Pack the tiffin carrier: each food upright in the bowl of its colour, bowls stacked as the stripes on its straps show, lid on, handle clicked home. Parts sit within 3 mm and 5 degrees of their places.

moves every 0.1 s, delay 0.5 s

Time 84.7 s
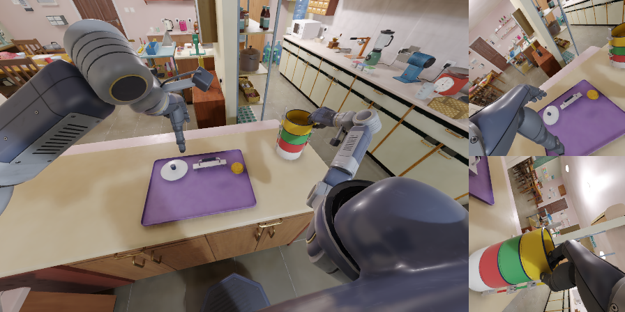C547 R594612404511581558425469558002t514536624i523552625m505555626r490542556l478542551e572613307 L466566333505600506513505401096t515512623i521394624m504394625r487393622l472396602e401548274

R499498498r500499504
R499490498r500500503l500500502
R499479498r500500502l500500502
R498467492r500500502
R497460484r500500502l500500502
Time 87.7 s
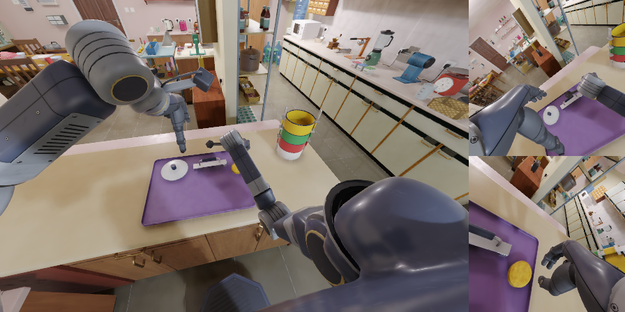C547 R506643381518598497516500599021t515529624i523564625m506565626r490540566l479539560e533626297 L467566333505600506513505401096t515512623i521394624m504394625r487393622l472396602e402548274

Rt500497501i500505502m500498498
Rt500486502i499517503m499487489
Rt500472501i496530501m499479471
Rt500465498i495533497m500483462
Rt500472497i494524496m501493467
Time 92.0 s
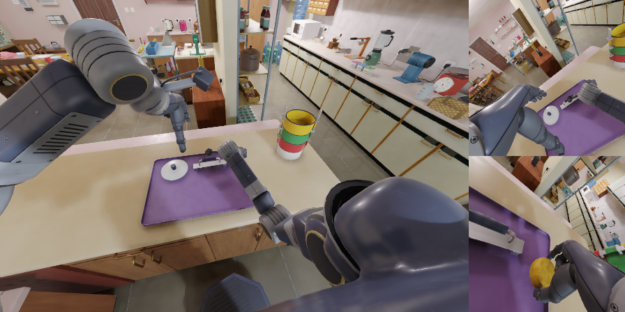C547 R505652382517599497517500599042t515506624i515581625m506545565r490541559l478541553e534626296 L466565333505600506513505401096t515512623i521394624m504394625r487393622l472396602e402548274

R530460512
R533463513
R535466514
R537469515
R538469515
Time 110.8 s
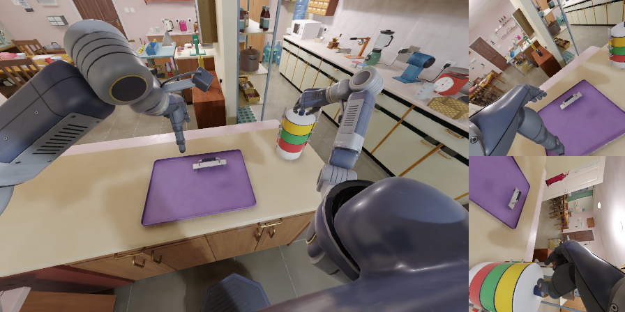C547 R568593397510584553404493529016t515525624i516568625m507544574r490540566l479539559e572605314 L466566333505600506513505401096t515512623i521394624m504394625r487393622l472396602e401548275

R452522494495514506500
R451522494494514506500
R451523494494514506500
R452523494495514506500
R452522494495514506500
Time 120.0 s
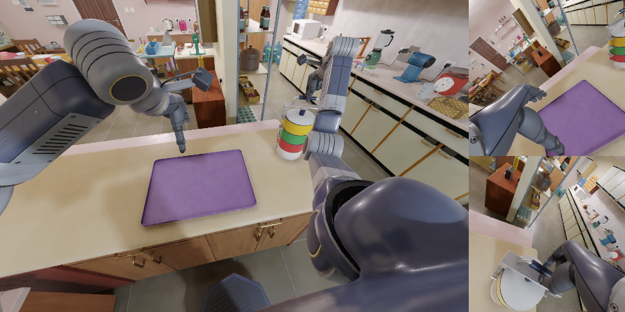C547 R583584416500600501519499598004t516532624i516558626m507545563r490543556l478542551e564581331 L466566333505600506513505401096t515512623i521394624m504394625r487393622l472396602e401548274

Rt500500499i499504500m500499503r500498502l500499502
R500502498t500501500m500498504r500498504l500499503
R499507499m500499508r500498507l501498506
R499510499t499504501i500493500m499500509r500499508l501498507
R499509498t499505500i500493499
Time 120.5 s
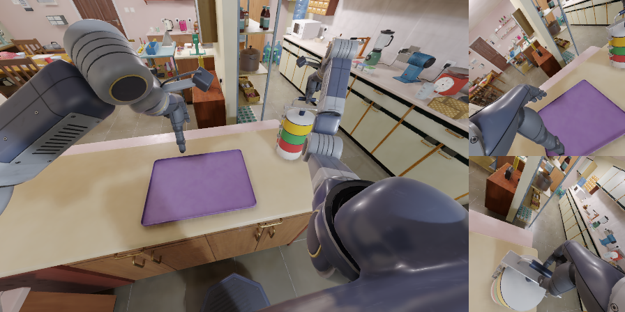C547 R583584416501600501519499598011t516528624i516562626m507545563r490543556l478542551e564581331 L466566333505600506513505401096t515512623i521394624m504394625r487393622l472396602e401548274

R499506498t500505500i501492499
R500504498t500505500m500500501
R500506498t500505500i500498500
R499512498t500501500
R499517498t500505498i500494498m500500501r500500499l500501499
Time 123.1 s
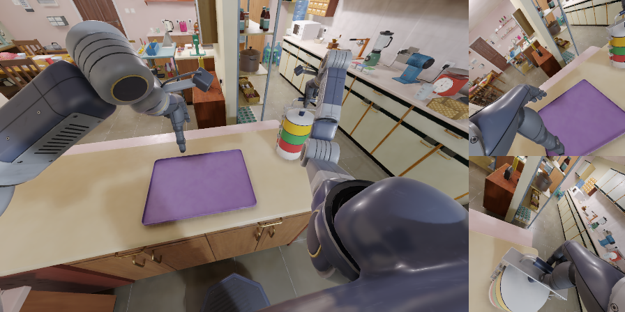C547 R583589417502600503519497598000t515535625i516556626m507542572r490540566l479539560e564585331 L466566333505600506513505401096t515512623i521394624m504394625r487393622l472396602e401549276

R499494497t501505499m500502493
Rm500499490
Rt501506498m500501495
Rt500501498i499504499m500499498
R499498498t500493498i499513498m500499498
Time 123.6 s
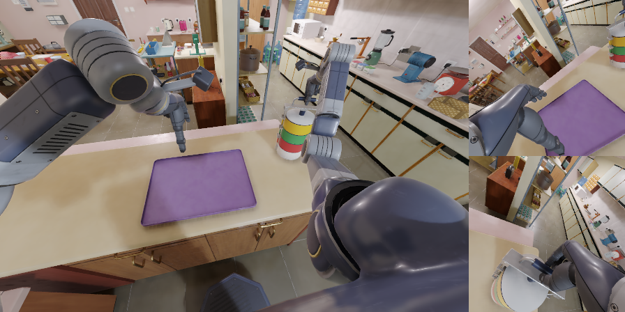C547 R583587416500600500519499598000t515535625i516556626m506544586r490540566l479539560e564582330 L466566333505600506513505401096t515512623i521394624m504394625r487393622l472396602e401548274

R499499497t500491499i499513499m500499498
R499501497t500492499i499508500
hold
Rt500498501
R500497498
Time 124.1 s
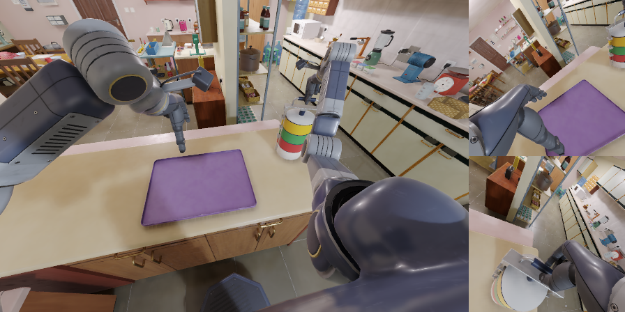C547 R583586416500600501519499598002t515534624i516558625m506544576r490540566l479539560e564582330 L466566333505600506513505401096t515512623i521394624m504394625r487393622l472396602e401548274

R500489498
R499480496501500500500t500494500i500506500
R497471491503500499500t500485500i500515500
R495467483505500498500t500478500i500522500
R492473471509500498500t500478500i500521500e503516494
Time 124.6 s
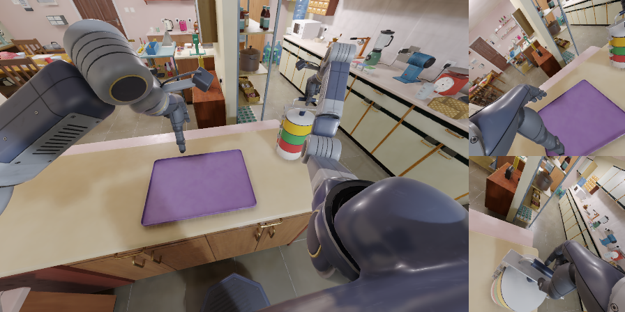C547 R583587416501600501519499598017t515525624i515569625m506544574r490540566l479539560e564583330 L466566333505600506513505401096t515512623i521394624m504394625r487393622l472396602e401548274

R490484461512500497500
R489490458513500497500
R489491459513499497500
R491493467510499497500
R494495477507500498500
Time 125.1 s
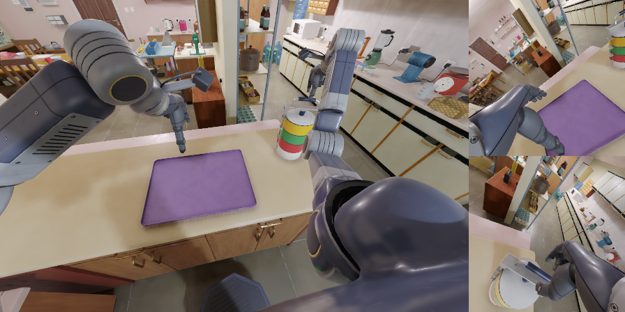C547 R581574411502600507519493598042t515508625i515587625m506544574r490540566l479539560e565582330 L466566332505600506513505401096t515512623i521394624m504394625r487393622l472396602e401548274

R496498487
hold
hold
R500499498
hold
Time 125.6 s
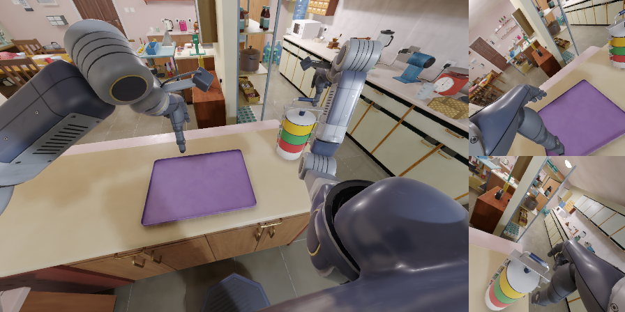C547 R577568393508595530517469594058t515497624i515596625m506544574r490540566l479539560e564598323 L466566333505600506513505401096t515512623i521394624m504394625r487393622l472396602e401548275

hold
hold
hold
hold
hold
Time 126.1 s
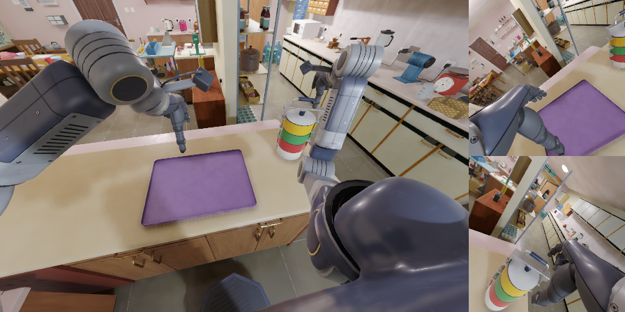C547 R576568391508595531518468593058t515497624i515596625m506544574r490540566l479539560e564599323 L466566333505600506513505401096t515512623i521394624m504394625r487393622l472396602e401548274

hold
hold
hold
hold
hold
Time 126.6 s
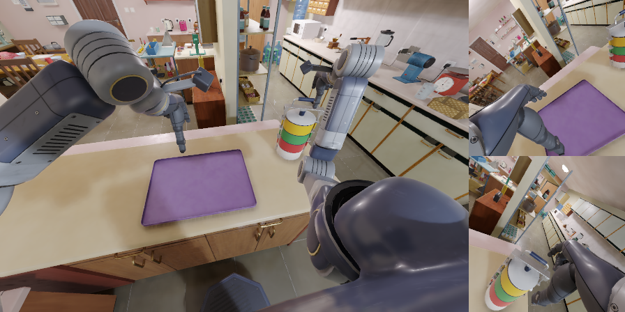C547 R576568391508595531518468593058t515497624i515596625m506544574r490540566l479539560e564598323 L466566333505600506513505401096t515512623i521394624m504394625r487393622l472396602e401548274

hold
hold
hold
hold
hold
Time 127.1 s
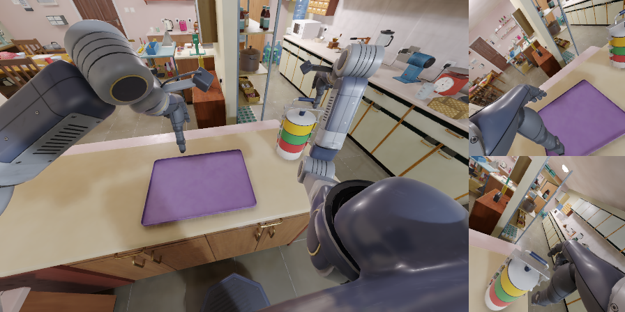C547 R576568391508595531518468593058t515497624i515596625m506544574r490540566l479539560e564598323 L466566333505600506513505401096t515512623i521394624m504394625r487393622l472396602e401548274

done
